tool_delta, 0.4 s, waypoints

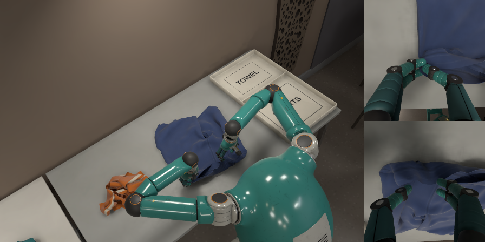R 119 1489 1000, -8 99 9, -81 -1 -58, 49, tips 0 -34 146, 12 33 147, -12 33 147. L -72 1518 870, -7 99 13, 82 -2 57, 0, tips 0 3 142, 12 -5 145, -12 -7 145. Base. Camera 2367, -6 77 63, 100 7 0

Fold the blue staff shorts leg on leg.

R505467468501508501501t500500500i500500500m500500500 L500500500t500481488i500516492m500516492 B500500500
